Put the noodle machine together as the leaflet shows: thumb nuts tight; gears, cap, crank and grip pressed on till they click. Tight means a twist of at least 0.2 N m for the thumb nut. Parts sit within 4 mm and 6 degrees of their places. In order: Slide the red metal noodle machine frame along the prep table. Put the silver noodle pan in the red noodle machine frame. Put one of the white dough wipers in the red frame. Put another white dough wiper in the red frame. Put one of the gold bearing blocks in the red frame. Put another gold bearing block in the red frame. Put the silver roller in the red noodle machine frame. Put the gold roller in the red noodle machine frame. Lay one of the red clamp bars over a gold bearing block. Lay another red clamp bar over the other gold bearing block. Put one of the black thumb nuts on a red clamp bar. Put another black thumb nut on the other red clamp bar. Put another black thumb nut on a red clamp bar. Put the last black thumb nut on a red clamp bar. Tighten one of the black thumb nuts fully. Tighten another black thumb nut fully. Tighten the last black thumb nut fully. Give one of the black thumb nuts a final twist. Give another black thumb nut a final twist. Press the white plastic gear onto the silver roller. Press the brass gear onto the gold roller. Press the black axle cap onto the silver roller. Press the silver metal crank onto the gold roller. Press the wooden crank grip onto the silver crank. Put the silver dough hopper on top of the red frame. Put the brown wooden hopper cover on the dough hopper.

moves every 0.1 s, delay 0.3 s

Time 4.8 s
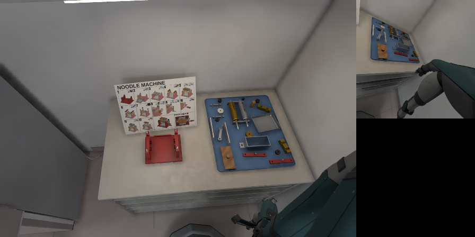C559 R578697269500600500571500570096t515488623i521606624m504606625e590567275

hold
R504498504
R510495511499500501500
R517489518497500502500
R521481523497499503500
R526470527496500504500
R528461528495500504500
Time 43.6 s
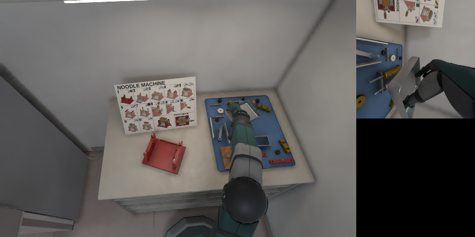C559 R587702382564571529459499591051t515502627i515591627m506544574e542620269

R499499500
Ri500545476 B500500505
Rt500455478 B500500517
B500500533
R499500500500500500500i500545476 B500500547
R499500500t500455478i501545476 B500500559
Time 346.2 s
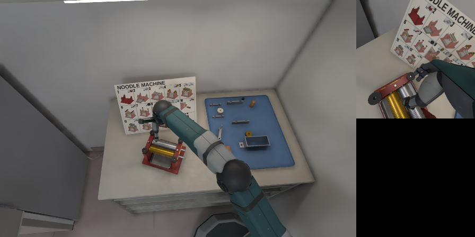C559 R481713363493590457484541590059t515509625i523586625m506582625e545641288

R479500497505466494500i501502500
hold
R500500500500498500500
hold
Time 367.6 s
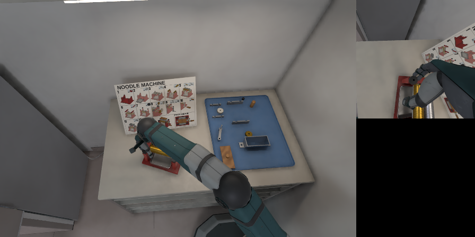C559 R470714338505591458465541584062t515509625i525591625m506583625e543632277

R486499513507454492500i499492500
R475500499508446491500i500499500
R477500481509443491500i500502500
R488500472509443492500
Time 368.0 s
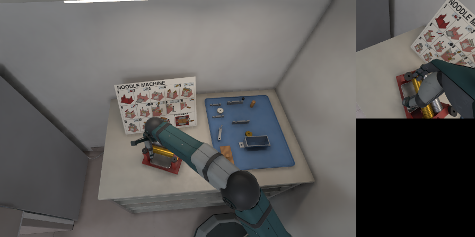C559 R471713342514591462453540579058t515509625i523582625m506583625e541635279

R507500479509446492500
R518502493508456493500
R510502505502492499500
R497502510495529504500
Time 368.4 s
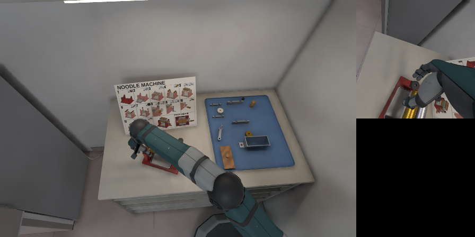C559 R468713335543590499413542527059t515509625i523584625m507584625e537635275

R497502513491549507500
R504501514490555508500m498497500
R510500511491556509500m498496500
R513501508491556509500m498494500
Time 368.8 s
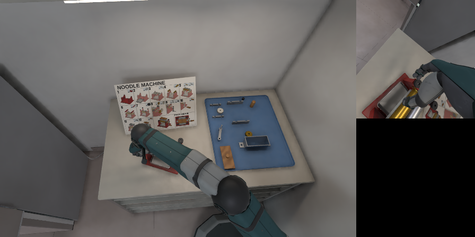C559 R468714337541591493416541535061t515509625i523584625m508587625e538636276

R515501499491554508500m499494500
R515501494492546507500
R511499504497513501500i498493501m501500500
R502498515504477495500i499490501m501502500
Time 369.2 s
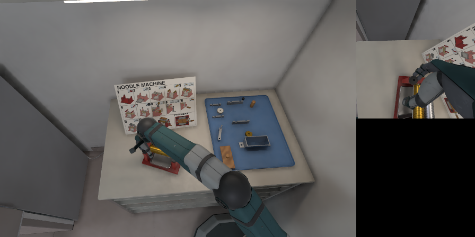C559 R470714339505591458465541584062t515509625i525590625m506583625e543632277

R486499513507454492500i499492500
R475500501508450492500i500499500
R479500496505466495500i500502500
R492500498502486498500i501503500
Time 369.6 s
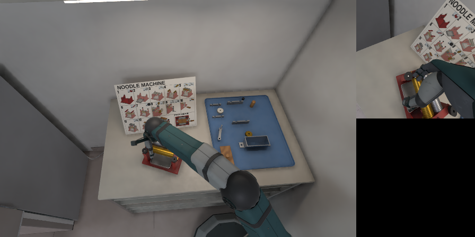C559 R472713342509591460460541582058t515509625i523583626m506582625e541635279

R500499500
hold
R499500499
hold
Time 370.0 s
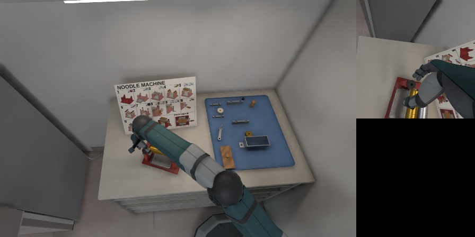C559 R467713341529592473433540563059t515509625i524584626m507584625e537639280

R500500500
hold
hold
R497500485504477497500
R496501473507455494500
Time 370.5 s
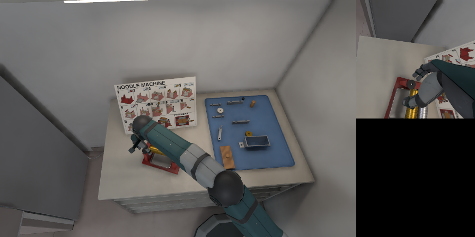C559 R467713341529592473433540563060t515509625i524584625m507584625e537639280

R507501478509447492500
R518502494508456493500
R511502506501492498500
R496501510495529504500
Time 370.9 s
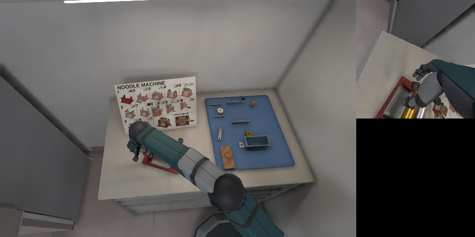C559 R468714335544590504412542520060t515509625i524584625m507584625e537635275

R496502513491549507500
R504501513491554508500m498497500
R510500511491556509500m498496500
R513501508491556509500m498494500
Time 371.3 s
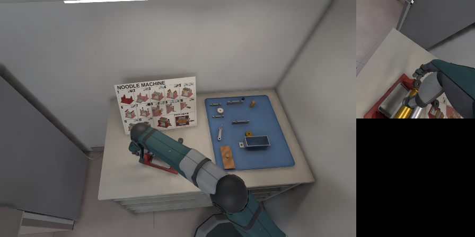C559 R468714337539591488419540542061t515509625i524584625m508587625e538636277

R514501499490554508500m499494500
R514500494491547507500i498496500
R510499504498513502500i497493500m501500500
R503499515504477495500i497490500m501502500
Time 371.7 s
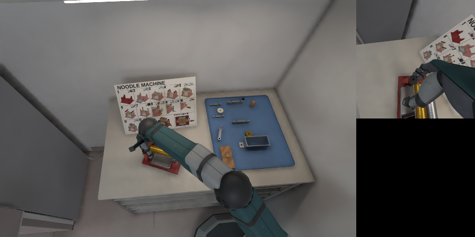C559 R470714338505591458465541584062t515509625i526590625m506583625e542632277

R486499513507454491500i499492500
R474500499508446491500i500499500
R476501481509443491500i501502500
R489500471509443492500
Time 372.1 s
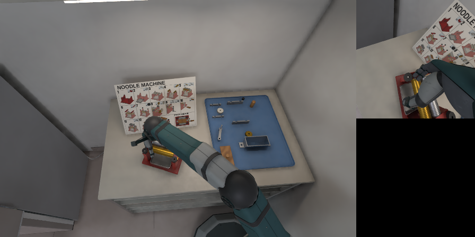C559 R471713342514591462453540579058t515509625i523582625m506582625e541635279

R507500479509446492500
R518502493508456493500
R510502505502491498500
R497501510495529504500
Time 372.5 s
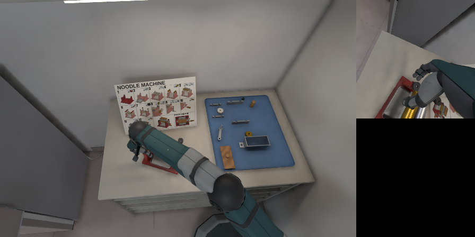C559 R467714335543590499413542527059t515509625i524584625m507584625e537635275

R496502513491550507500
R503501514491555508500m498497500
R510500512491556509500m498496500
R513501508491555509500m498494500
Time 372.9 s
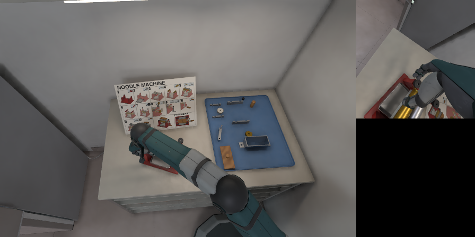C559 R468714337536592483423540549061t515509625i524584625m508588625e538636277

R514501499491554508500m499494500
R514500494492547507500
R511499504498514502500i498493501m500501500
R503498515504477495500i498490501
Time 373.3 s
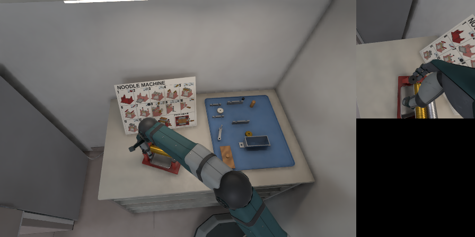C559 R471714338500590456472542586062t515509625i525591625m506582625e542632277

R487499512507454491500i498491501m501502500
R474500499508446491500i500498500
R476501482509443491500i500502500
R489500472509443492500m500501500
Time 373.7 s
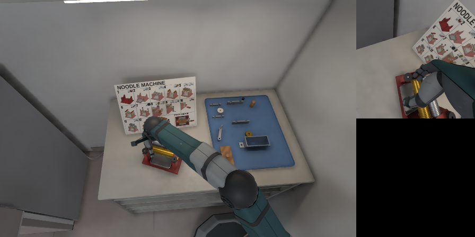C559 R471713342514591462453540579058t515509625i523582626m506582625e541635279

R507500479509446492500
R518502493508456493500
R510502505502491498500
R497501510495528504500
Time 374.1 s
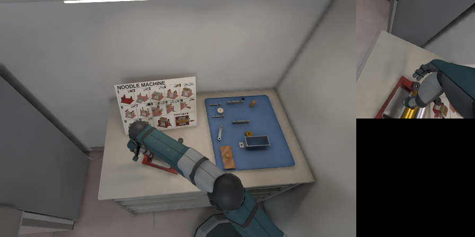C559 R467714335543590499413542527060t515509625i523584626m507584625e537636275

R496501513491550507500
R503501515491555508500m498498500
R511501515491557509500
R515501511491556509500m497495500
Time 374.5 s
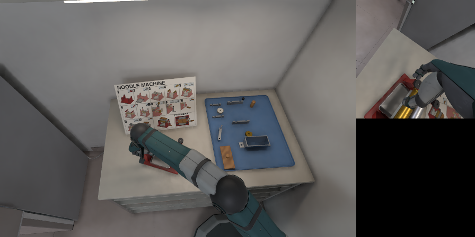C559 R468714336537591483423540549061t515509625i523584626m509587625e537636276

R515500501491555509500i500499500m497493500
R515499493492549508500i498495500m498496500
R514495497495529504500i498493500m501500500
R513492504498509501500i498489500m501502500
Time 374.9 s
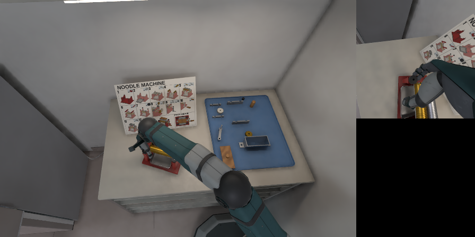C559 R470714339505591458465541584062t515509625i525590625m506584625e542633277

R507493506500499499500i499490500
Ri500498500
R501500501500500500500i500502500
R500500501
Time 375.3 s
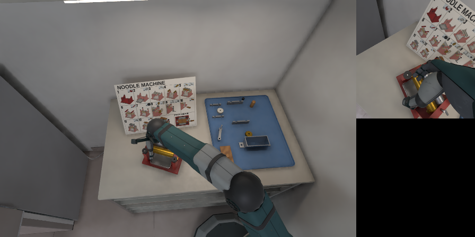C559 R474712339492589455484544588058t515509625i523581625m506584625e546629275

R500498501500500500500
R501490500501496499500
R504481498502490498500
R513476492504478496500
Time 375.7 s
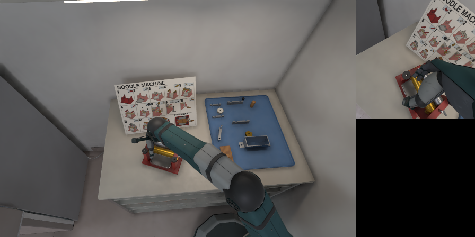C559 R474712339492589455484544589059t515509625i523584625m506584625e546629276

R524477486506466494500
R533482480507459492500
R538489476507456492500
R540497474507455491500
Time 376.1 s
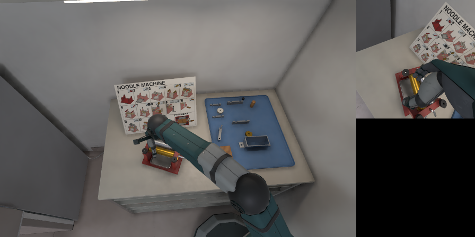C559 R480703336509591460460540582059t515509625i523584625m506584625e550624272

R539504473507455491500
R534511475507457492500
R527517479506462493500
R516519487504473495500
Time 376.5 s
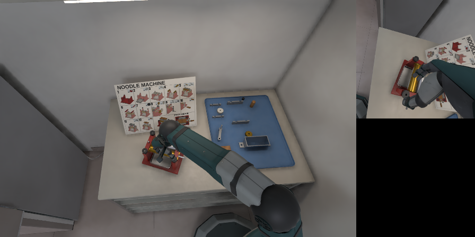C559 R499702326540591491419540542059t515509625i523584625m506584625e560615262

R507518494502485497500
R502511498500494498500
R500504499500498499500
hold
